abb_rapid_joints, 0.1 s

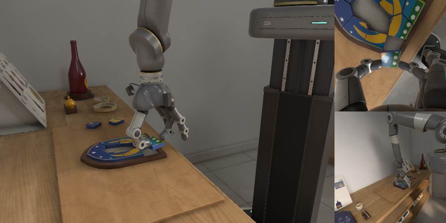R joints 14 56 -19 120 59 19 89, 412 -223 65, -2 0 -100, -100 4 2, 38, tips 0 -32 158, 30 94 176, 0 30 160, -30 95 176. Torso joints 901. Camera 904 282 387, -70 -64 -31, -68 74 -1
MoveAbsJ [14.1,55.7,-18.8,119.5,59.2,19.4,89.3], vmax, fine, tool0;
g_MoveTo 38.4;
Set_thumb [0.0,-31.6,158.4];
Set_index [30.3,94.2,175.7];
Set_middle [0.0,30.2,160.3];
Set_ring [-30.3,95.0,175.8];
Set_torso [901.3];

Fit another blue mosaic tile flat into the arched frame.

MoveAbsJ [14.4,57.7,-21.8,117.6,60.0,22.5,98.5], vmax, fine, tool0;
g_MoveTo 23.6;
Set_thumb [0.0,-26.1,156.1];
Set_index [30.3,94.3,175.7];
Set_middle [0.0,21.0,156.8];
Set_ring [-30.3,95.2,175.8];
